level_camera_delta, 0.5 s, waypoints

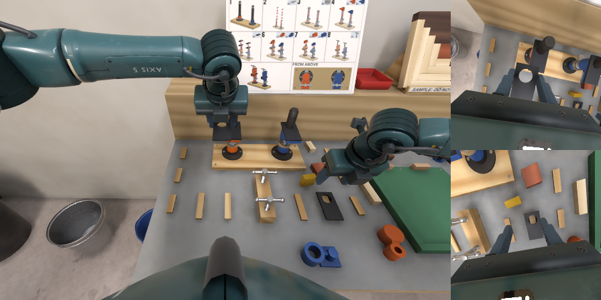R 281 399 301, 1 97 25, 100 -1 -1, 58. L -9 292 406, 0 91 41, 100 0 -1, 45. Base. Head 0 44. Camera 501, 0 69 72, 100 0 0

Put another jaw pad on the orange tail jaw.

R512514475 L532479555500501500490 B500500500 E499500
